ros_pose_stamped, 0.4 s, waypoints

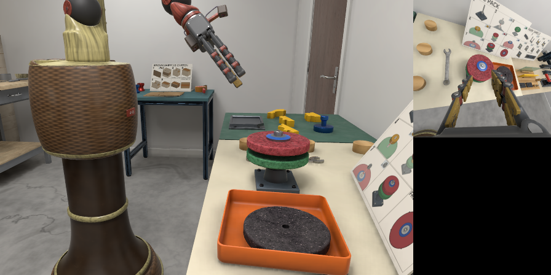R 654 -246 263, 65 -25 -72, 9 -91 40, 50. Camera 800 -1010 324, -27 92 -28, 96 28 0
pose: {position: {x: 0.6538, y: -0.2460, z: 0.2634}, orientation: {x: 0.919, y: 0.114, z: 0.332, w: 0.179}}
gripper: {position: 0.0496}

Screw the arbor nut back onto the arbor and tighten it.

pose: {position: {x: 0.6528, y: -0.2476, z: 0.2633}, orientation: {x: 0.919, y: 0.114, z: 0.331, w: 0.179}}
